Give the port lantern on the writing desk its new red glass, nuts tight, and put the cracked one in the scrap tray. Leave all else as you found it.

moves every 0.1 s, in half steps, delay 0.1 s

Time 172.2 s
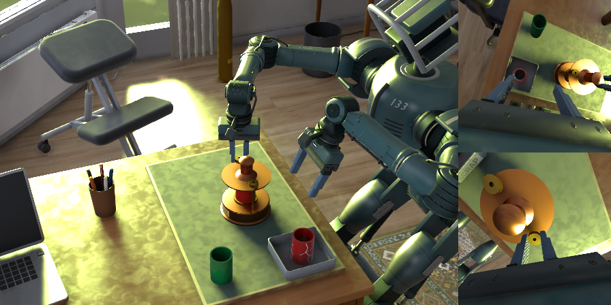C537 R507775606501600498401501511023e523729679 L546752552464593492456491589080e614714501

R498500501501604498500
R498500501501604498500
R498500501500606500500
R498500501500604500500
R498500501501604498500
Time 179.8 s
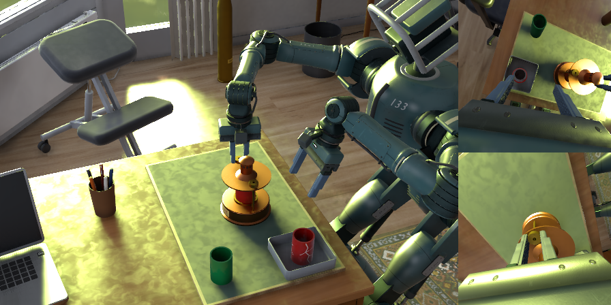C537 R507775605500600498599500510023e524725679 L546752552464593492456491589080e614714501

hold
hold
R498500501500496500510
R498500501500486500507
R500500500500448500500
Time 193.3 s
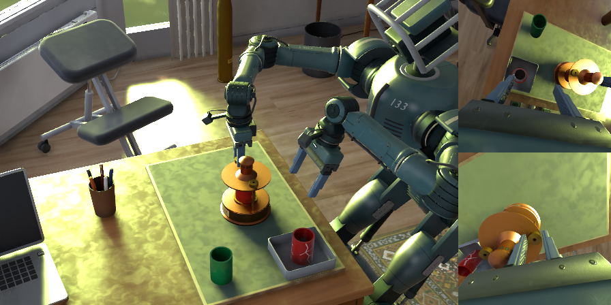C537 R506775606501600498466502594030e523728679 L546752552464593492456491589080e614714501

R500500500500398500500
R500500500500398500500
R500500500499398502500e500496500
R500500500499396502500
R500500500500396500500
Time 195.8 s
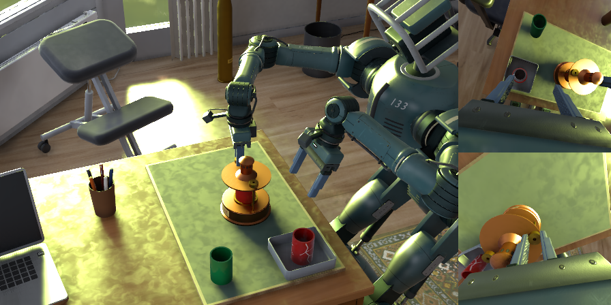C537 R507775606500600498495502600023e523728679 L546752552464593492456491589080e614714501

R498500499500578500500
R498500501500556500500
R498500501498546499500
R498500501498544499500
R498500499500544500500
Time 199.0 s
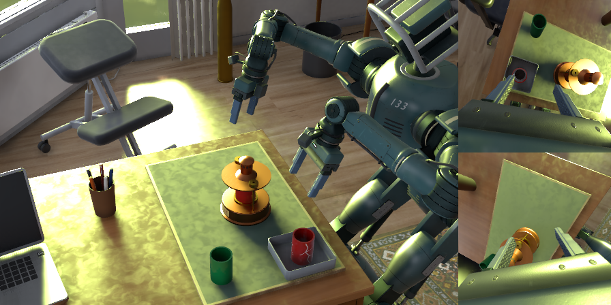C537 R508755633475596490550522584080e531721708 L546752552464593492456491589080e615714501

R504486556504476516500
R501488544502482513500
R500492527501490509500
R501496517501494504500
R500498508501496502500
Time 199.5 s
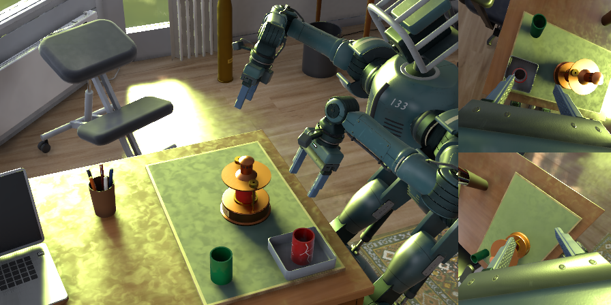C537 R509751645465593487532525591080e539723722 L546752552464593492456491589080e614714501

hold
R500500500
hold
hold
hold
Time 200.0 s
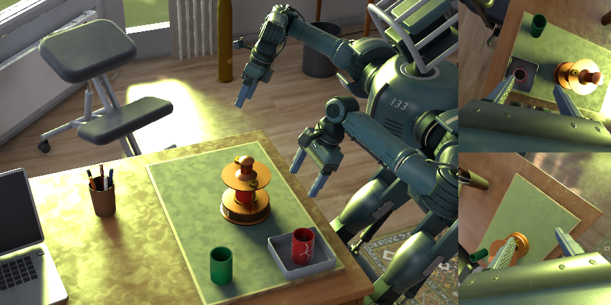C537 R509751646464592487530525592080e540724723 L546752552464593492456491589080e614714501

hold
hold
hold
hold
hold
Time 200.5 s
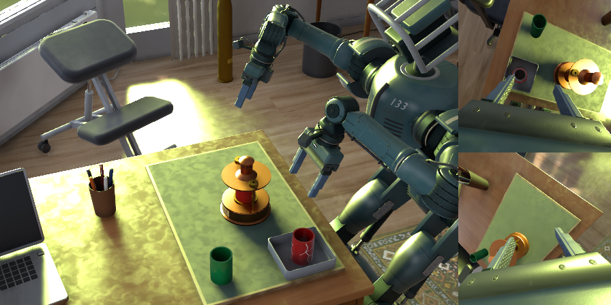C537 R509751646464592487530525592080e540724723 L546752552464593492456491589080e614714501

done
